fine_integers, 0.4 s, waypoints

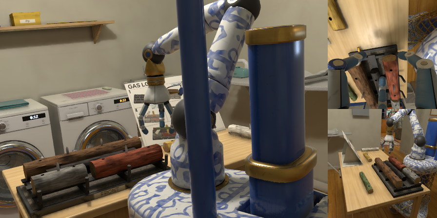R 322 -161 149, 1 1 -100, -51 86 0, 82, tips 0 -49 147, 42 24 147, -43 25 146. Base. Camera -459 715 452, 64 -74 -20, -77 -64 -9
32244,-16132,14915,-8331,30197,57,8240,0,-4950,14677,4227,2427,14687,-4268,2481,14638,0,0,0

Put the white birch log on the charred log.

28602,-31086,14032,-3250,31193,-20,8261,0,-4935,14678,4262,2438,14689,-4257,2544,14640,5,-3,0
